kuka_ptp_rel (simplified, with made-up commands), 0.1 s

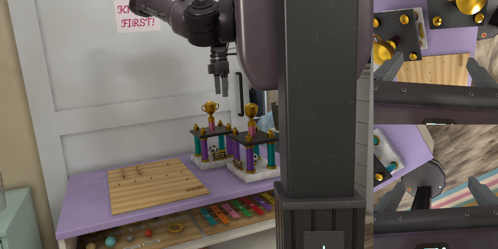R joints 120 46 -113 121 -79 17 163, 407 -177 335, 0 0 -100, 0 -100 0, 110. L joints 124 45 -120 116 -75 18 -99, 433 198 331, 0 0 -100, -97 -24 0, 110. Torso joints 817. Base. Camera -740 181 459, 97 14 -21, 12 -99 -9

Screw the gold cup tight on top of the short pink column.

END
